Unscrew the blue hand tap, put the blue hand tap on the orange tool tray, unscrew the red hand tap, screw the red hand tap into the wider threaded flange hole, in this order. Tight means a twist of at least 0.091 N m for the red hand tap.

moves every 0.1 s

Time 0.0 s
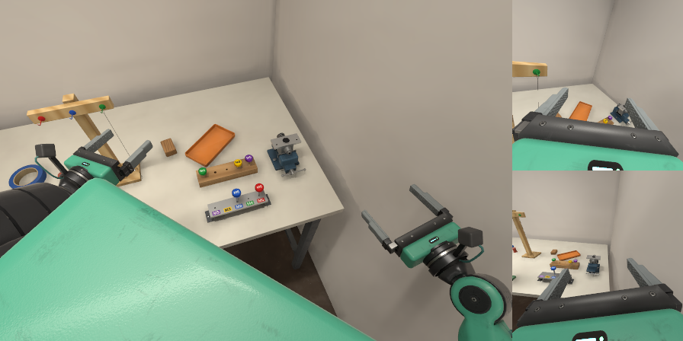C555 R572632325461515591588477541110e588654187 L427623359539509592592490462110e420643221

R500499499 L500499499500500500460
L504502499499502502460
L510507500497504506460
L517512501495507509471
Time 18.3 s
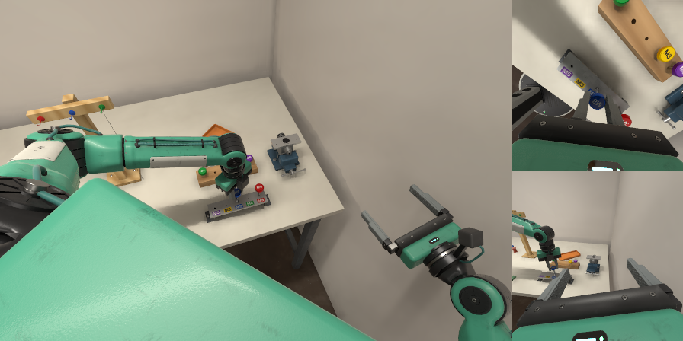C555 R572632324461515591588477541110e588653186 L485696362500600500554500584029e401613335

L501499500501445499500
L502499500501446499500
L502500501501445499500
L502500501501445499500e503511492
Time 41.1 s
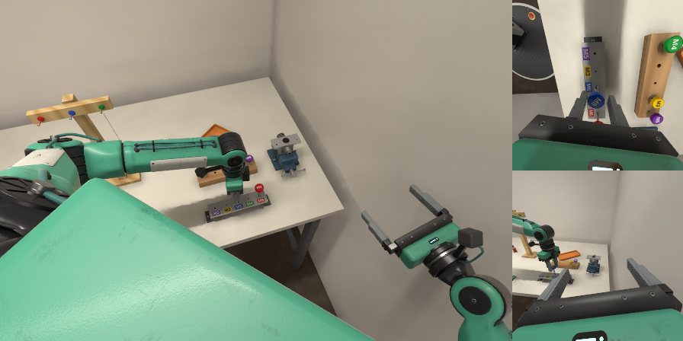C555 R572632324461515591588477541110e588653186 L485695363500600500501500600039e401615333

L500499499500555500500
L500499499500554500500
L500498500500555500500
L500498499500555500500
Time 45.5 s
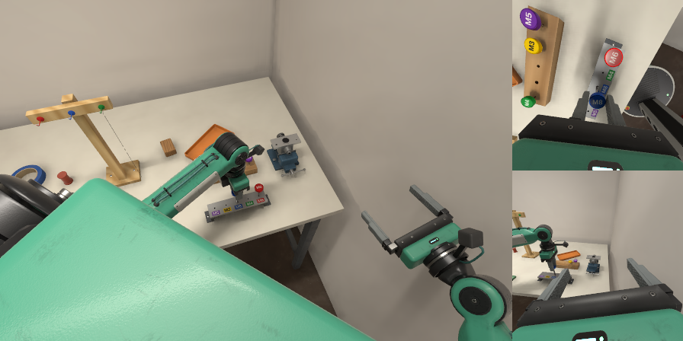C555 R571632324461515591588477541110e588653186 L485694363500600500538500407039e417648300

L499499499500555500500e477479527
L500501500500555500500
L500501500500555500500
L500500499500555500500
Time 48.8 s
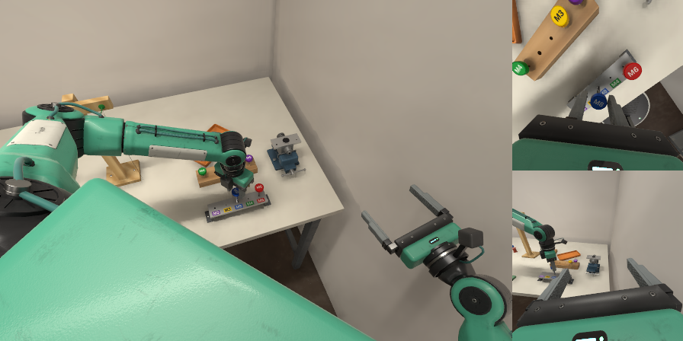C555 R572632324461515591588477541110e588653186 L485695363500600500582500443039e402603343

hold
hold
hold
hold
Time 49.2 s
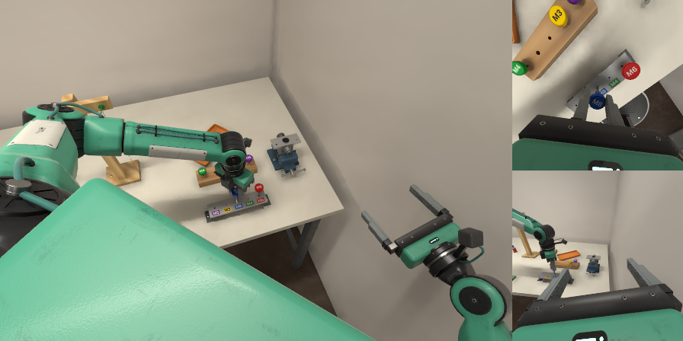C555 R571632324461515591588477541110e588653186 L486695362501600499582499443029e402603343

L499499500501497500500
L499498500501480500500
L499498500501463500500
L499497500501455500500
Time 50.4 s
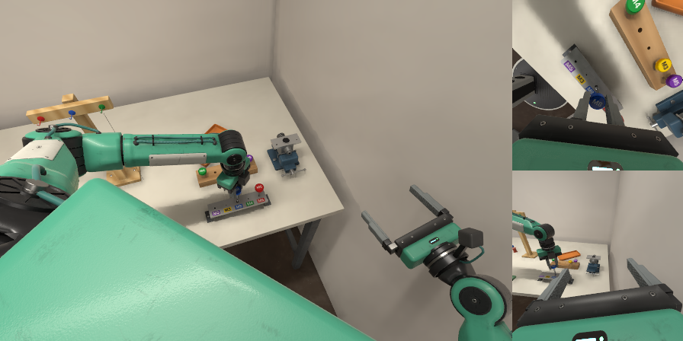C555 R572632324461515591588477541110e588653186 L485694363500600500545500589029e400611336

L500500498500491500500
R500499499
hold
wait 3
L499498499
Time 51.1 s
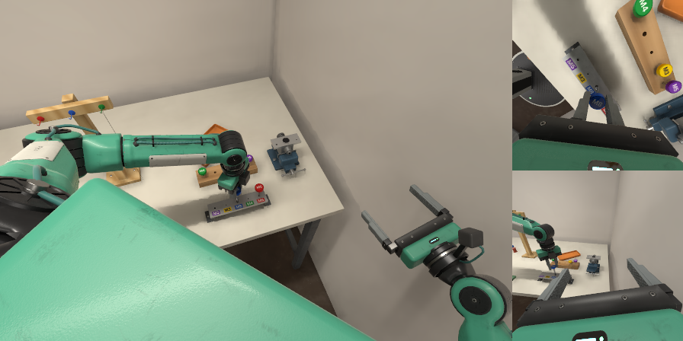C555 R572632324461515591588477541110e588653186 L485694363500600500542500591029e400612335

hold
hold
hold
L500487498501501501500
L499475500503503501500
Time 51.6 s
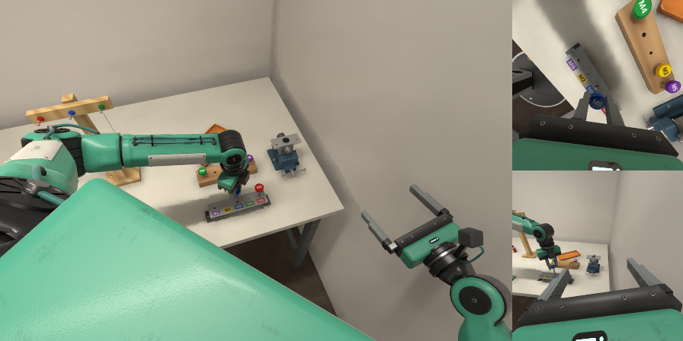C555 R572632324461515591588477541110e588653186 L485692362500600500543500590029e400611336

L496469506506507503500
L493469512508511506500
L489475522509513507500
L485484530510514506500
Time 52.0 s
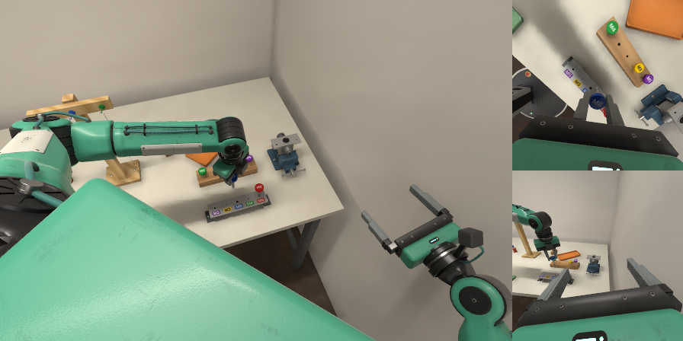C555 R571632324461515591588477541110e588653186 L482680369494599512556493583029e398605338

L483492533510514506500
L482495535510514506500
L482497534510513506500
L482497534511513506500
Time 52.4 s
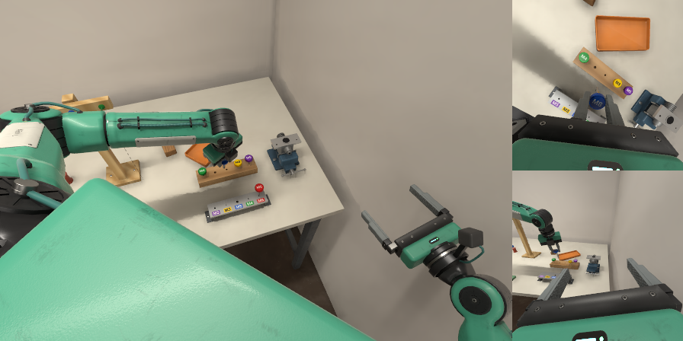C555 R572632324461515591588477541110e588653186 L474678384489595528573488568029e395600339

L484497534511514506500
L484497535511514507500
L483498534510513507500
L483498534510513506500
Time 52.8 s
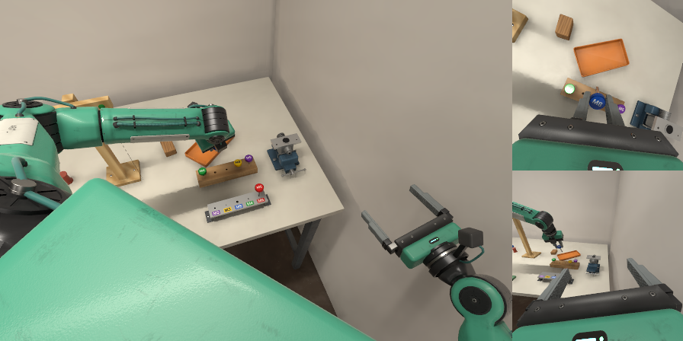C555 R572632324461515591588477541110e588653186 L467677400487589545586487549029e393597339

L484499534511514506500
L485502533511514506500
L485507532510514506500e500498501
L486511531510513506500e502501501
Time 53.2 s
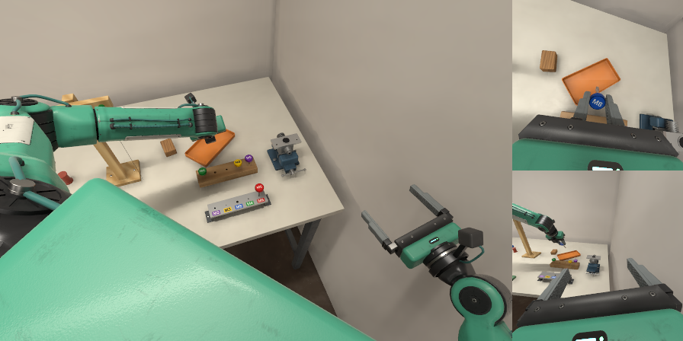C555 R572632324461515591588477541110e588653186 L460679415491580560596490527029e392596339

L488516528511513506500e504506500
L489521525511514506500
L491524522511514506500
L493526517510513505500
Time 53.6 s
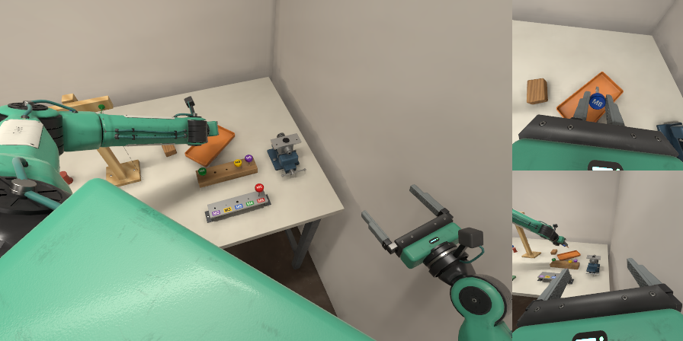C555 R572632324461515591588477541110e588653186 L455688427498569573600497506029e394600339

L495525512506508504500
L496521507503503501500
L498512503501501500500
hold
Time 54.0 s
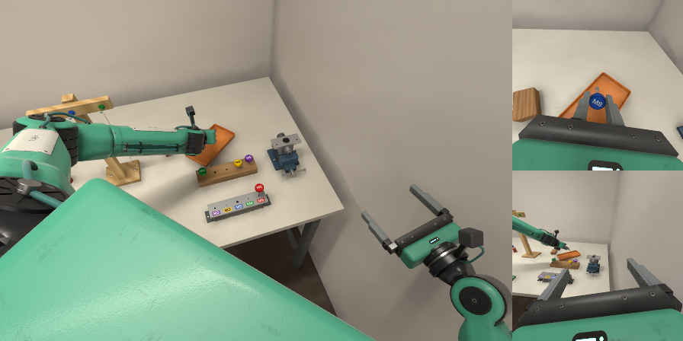C555 R572632324461515591588477541110e588653186 L453698431502564577600500498029e398605338

hold
L500499498
L500500499500500500504
L502505505
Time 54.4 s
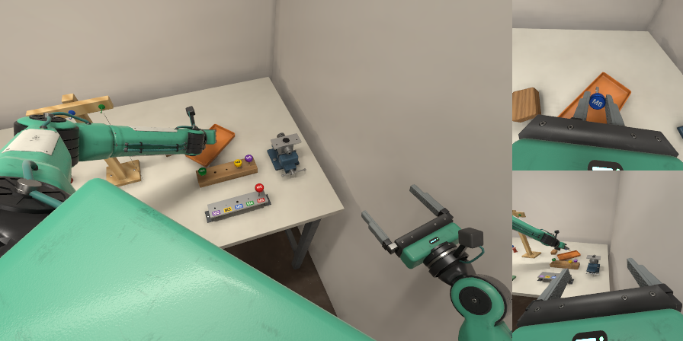C555 R572632324461515591588477541110e588653186 L453698431502564577600500498029e398605338

L503511510
L504515511
L503515510
L502512506
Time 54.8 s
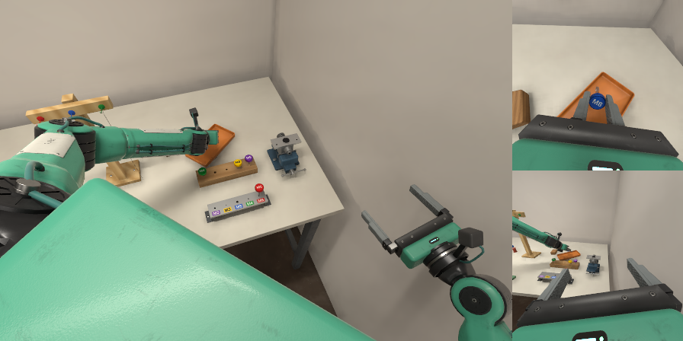C555 R572632324461515591588477541110e588653186 L454705436502564576600500498029e405610339

L501510502
L500509497
L500510493
L499511492
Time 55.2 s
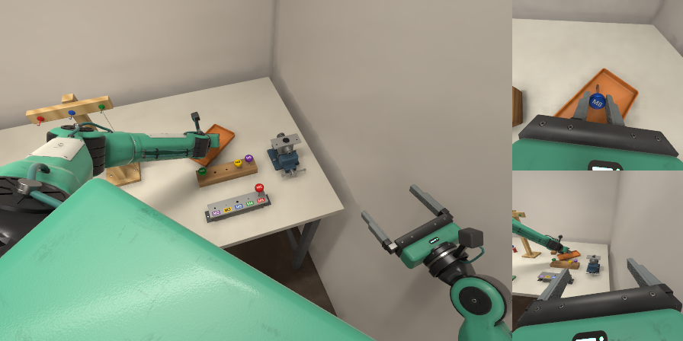C555 R571632324461515591588477541110e588653186 L454710436502564577600500498029e408614339

L500511493
L501509494
L500506496500500500511
L500503498
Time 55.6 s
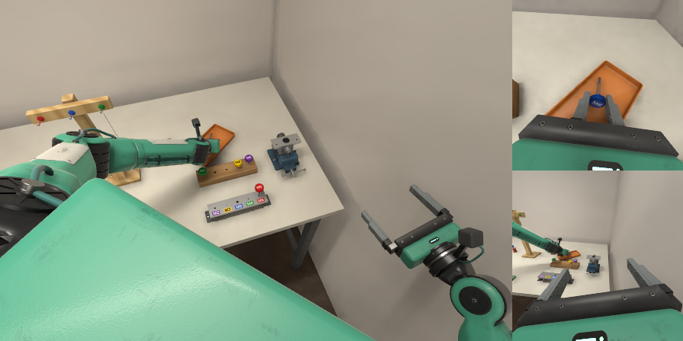C555 R572632324461515591588477541110e588653186 L454714434502564577600500498029e409616338

hold
hold
hold
hold
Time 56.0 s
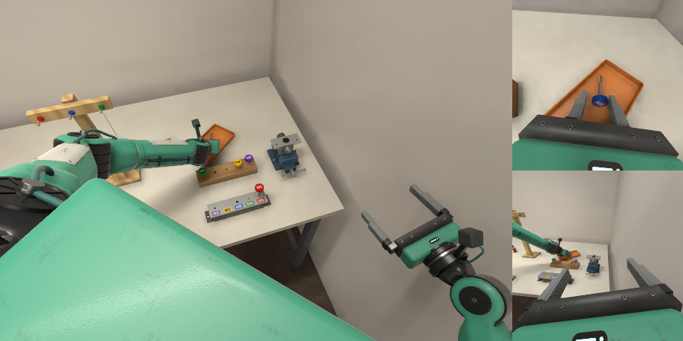C555 R572632324461515591588477541110e588653186 L454715434502564577600500498040e410617338

L500485496
L500471493499500501500
L500459490496503502500
L502454486491507503510
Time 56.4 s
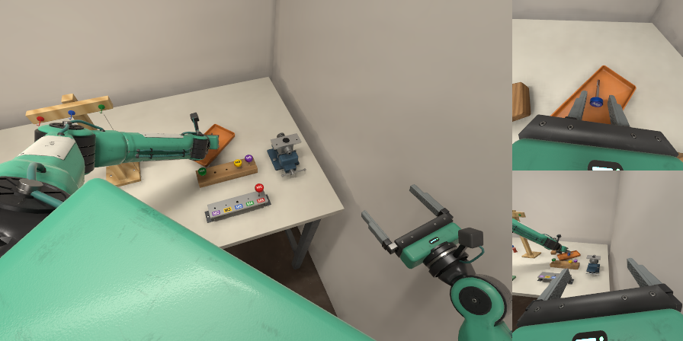C555 R571632324461515591588477541110e588653186 L454704432502566575600501496040e402609338

L505452482488509504500
L511455476487509505500
L519464468486510505500
L527474463486510505500
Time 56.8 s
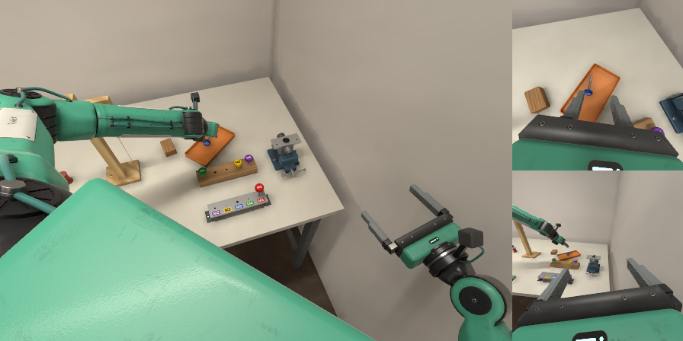C555 R572632324461515591588477541110e588653186 L459686422507579561598506482050e392591341

L532486460486510505500
L536494458486510505500
L537499458486509505500
L537501458486509505500
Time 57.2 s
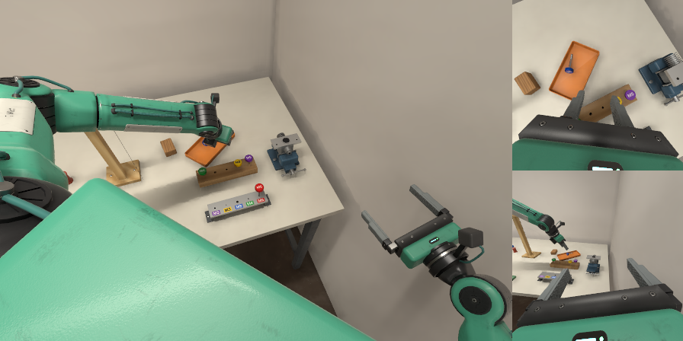C555 R572632324461515591588477541110e588653186 L473682405508590543594508467050e395589344

L538501457486510504500e521502513
L537500457487510504500
L536500457487509505500
L536502457486509505500
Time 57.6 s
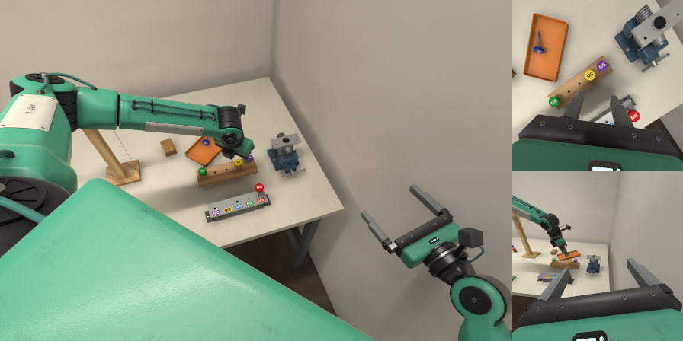C555 R572632324461515591588477541110e588653186 L489683387506597523588506452050e404591349

L536505458486510505500
L533510460487509505500
L524513469490507504500
L516513478492505502500
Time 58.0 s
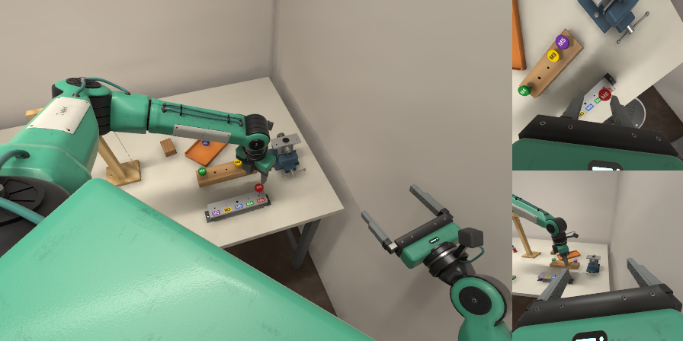C555 R571632324461515591588477541110e588653186 L502687371501600504580502440050e416596353

L507508489496503501500
hold
hold
hold
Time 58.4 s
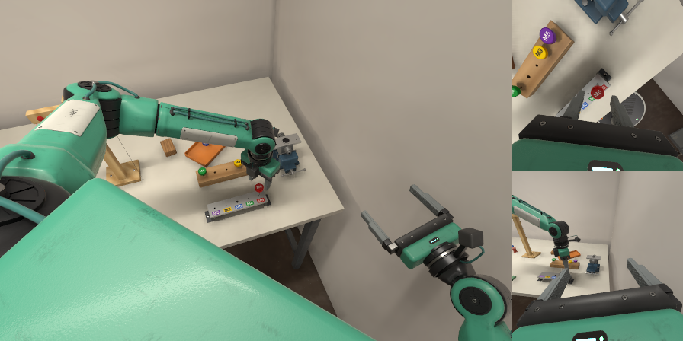C555 R571632324461515591588477541110e588653186 L504689368500600500579500438050e419598353

hold
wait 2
L500499500
hold
hold
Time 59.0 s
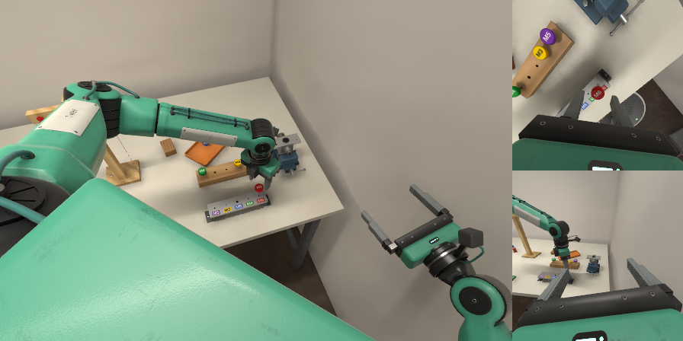C555 R571632324461515591588477541110e588653186 L504689369500600500579500438050e419598353

hold
L500512498500500500494
L499524498
L499524498
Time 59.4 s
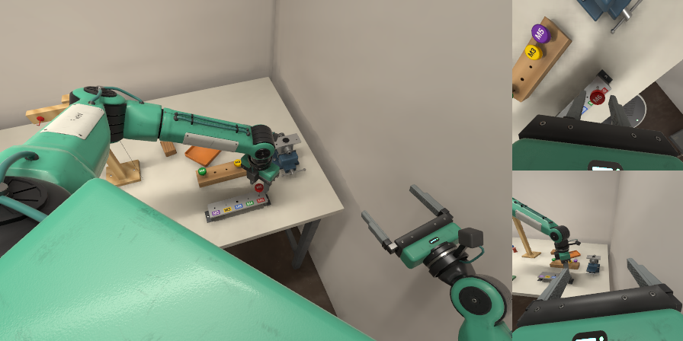C555 R571632324461515591588477541110e588653186 L504696369500600500579500438044e420600353

L499516498
L500508498
hold
hold
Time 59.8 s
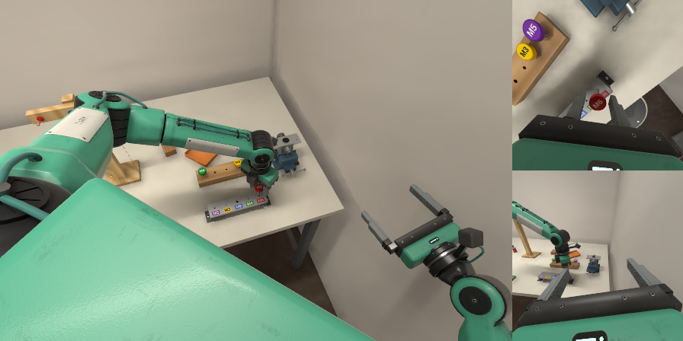C555 R571632324461515591588477541110e588653186 L504699368500600500579500438044e422602352

L500499499500500500460
L500499499500500500460
L500499499500500500466
hold
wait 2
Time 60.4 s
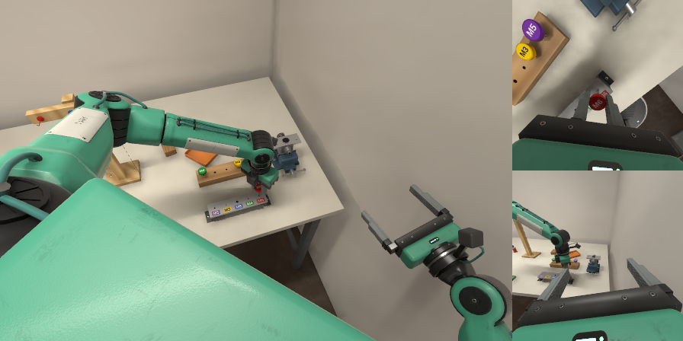C555 R571632324461515591588477541110e588653186 L504699368500600500579500438029e422602352

L500498499500477500500
L500497499500455500500e499506496
L500497499500447500500
L500496499500446500500
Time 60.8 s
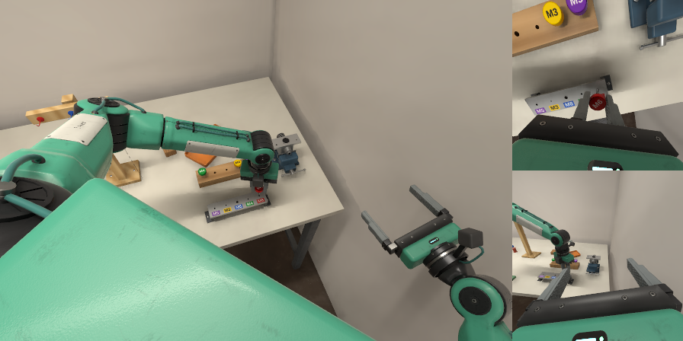C555 R571632324461515591588477541110e588653185 L504700368500600500599500487029e421605350

L500496499500447499500
L500495499500446500500
L500495499500446500500
L501495499501446500500e499508495
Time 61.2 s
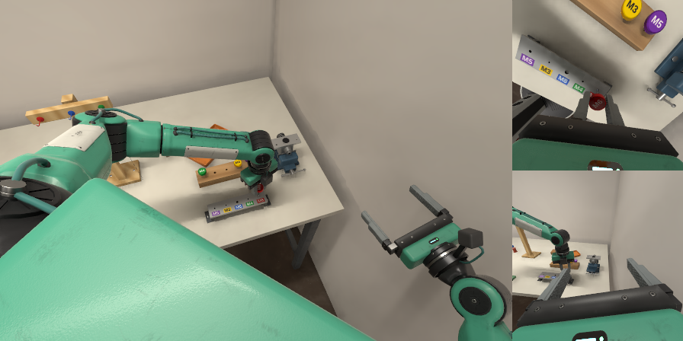C555 R571632324461515591588477541110e588653185 L504699368500600499570500571029e419610346

L501496499501447500500e500507495
L501496499500446499500
L501496499500447499500
L501496499500447500500
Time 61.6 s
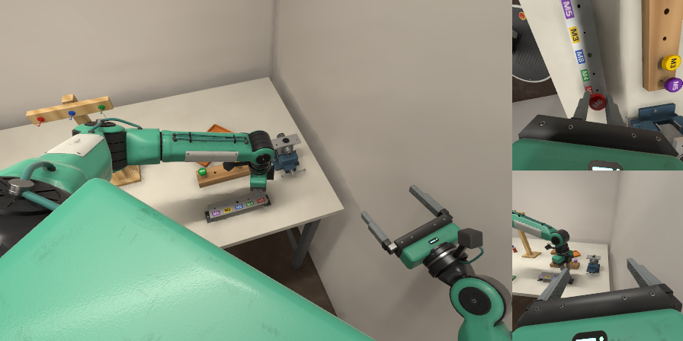C555 R571632324461515591588477541110e588653185 L504700368500600500497500600029e419614343

L501496499500447500500
L501496499500446500500
L501496499501447500500
L500496500501447499500e500511492
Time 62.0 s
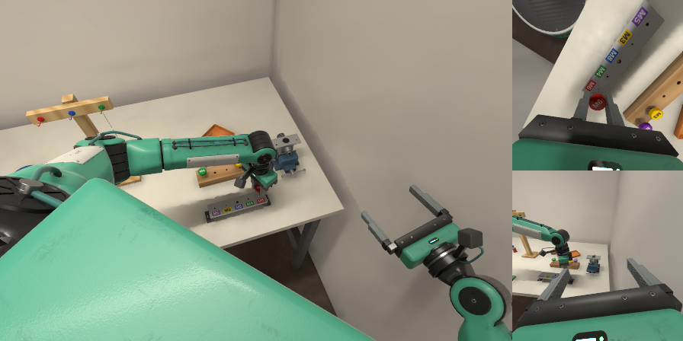C555 R571632324461515591588477541110e588653185 L504699368499600500425500567029e419620339

L500496500501446499500e501511492
L500496500500446500500e502512490
L500496500500447500500e503513489
L500496500501446500500e503514488
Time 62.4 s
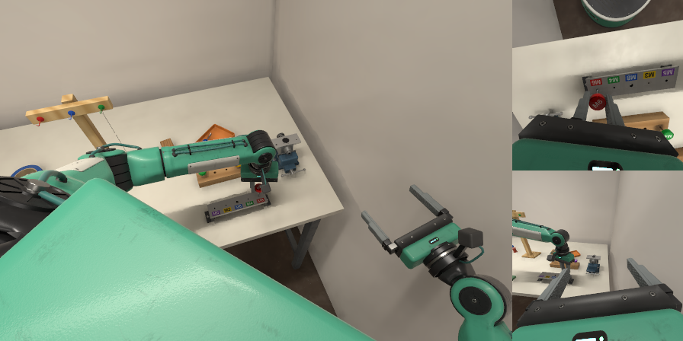C555 R571632324461515591588477541110e588653186 L504699368500600499400500491029e419626334

L500497500501447500500e503514487
L500497499501447499500
L499497499501446500500
L499497499500447500500
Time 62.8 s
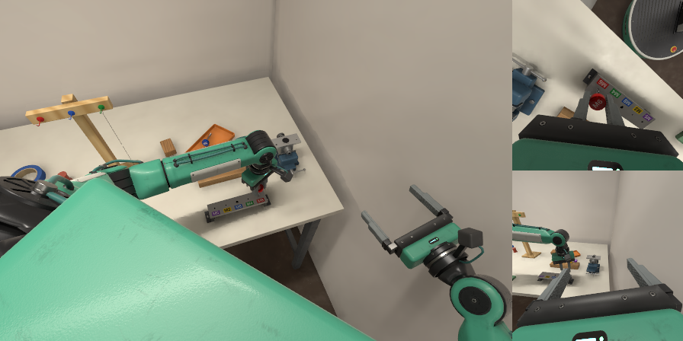C555 R571632324461515591588477541110e588653185 L504699368500600500439500421029e421633328

L499497499500447500500
L499497499500451500500e508514486
L499497498501469500500
L499497498501489500500
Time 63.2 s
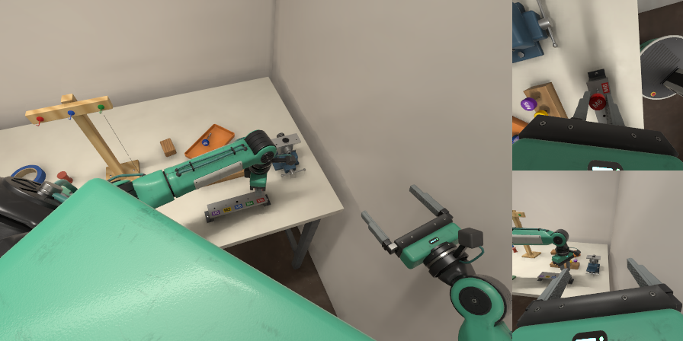C555 R571632324461515591588477541110e587653185 L504699368500600500492500400029e423638321

hold
L499497498500500500500
L499497498500504500510
L499498498500523500500
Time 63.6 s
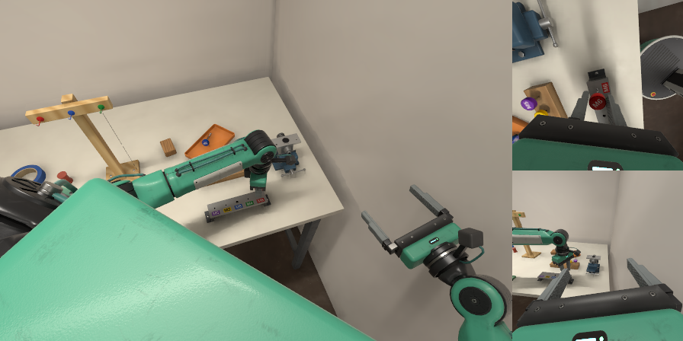C555 R571632324461515591588477541110e588653186 L504698368500600500486500401039e423639321

L499499498500543500500
L499501499500551500500e494483519
L500501500500551500500
L500500499499551500500
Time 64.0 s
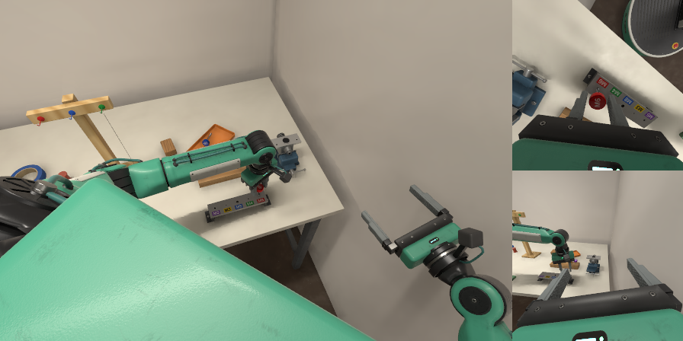C555 R572632324461515591588477541110e588653186 L504699368500600500422500438039e420632328

L500500498499551500500
L500499499500552500500e498484516
L500499499500552500500
L499499500500551500500
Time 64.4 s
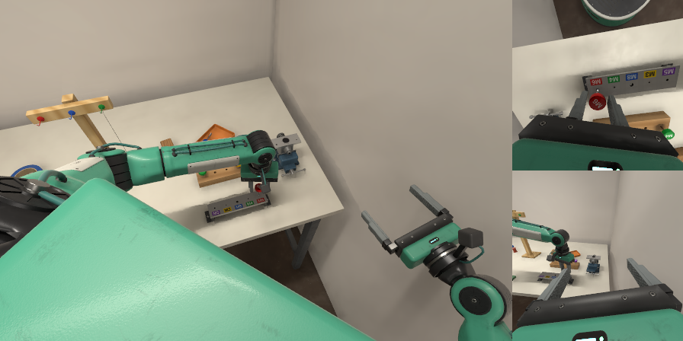C555 R571632324461515591588477541110e588653186 L504699368500600500401500512039e419625335

L500499499500552500500
L500498499500552500500
L500498499500552500500e501485513
L500499499500551500500
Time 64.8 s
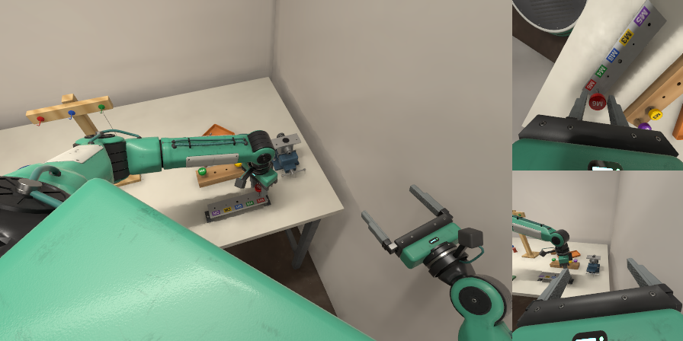C555 R571632324461515591588477541110e588653186 L504699368500600500438500579039e418620340

L500499499500551500500
L500499499500552500500
L500498499500552500500
L500498499500552501500
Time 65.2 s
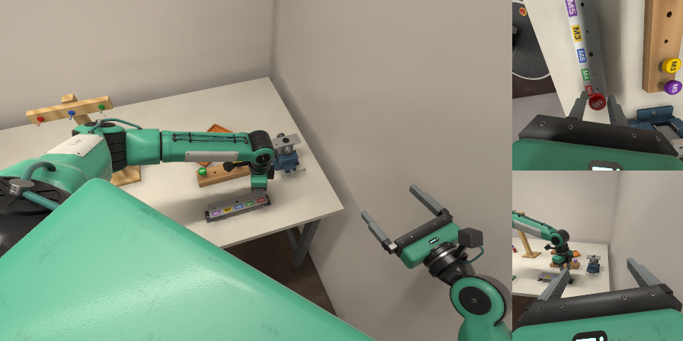C555 R571632324461515591588477541110e588653186 L504699368500600500513500599039e418615343

L500498499500551500500e504487510
L500499500500551500500
L500499500500551500500
L500499499500552500500
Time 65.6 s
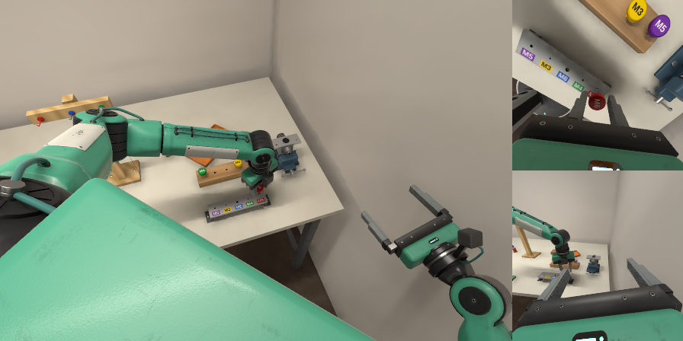C555 R571632324461515591588477541110e588653186 L504700368500600500573500569039e420610347

L500498499500552500500
L500499499500551500500
L500499499500552500500e505489508
L500499499501552500500
